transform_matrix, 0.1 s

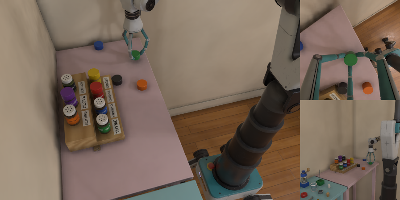R 404 -485 35, 0 0 -100, -53 85 0, 38, tips 0 -23 197, 23 14 199, -23 14 199. Base. Camera 528 386 796, -14 -60 -79, -97 22 0
matrix: -0.846 -0.533 0.002 0.404 -0.533 0.846 0.000 -0.485 -0.002 -0.001 -1.000 0.035; gripper: 0.038; thumb: 0.000 -0.023 0.197; index: 0.023 0.014 0.199; middle: -0.023 0.014 0.199
base: 0.000 0.000 0.000

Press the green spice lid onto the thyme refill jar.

matrix: -0.846 -0.533 -0.004 0.431 -0.533 0.846 0.001 -0.430 0.003 0.003 -1.000 0.067; gripper: 0.048; thumb: 0.000 0.017 0.180; index: -0.032 -0.018 0.167; middle: 0.032 -0.018 0.167
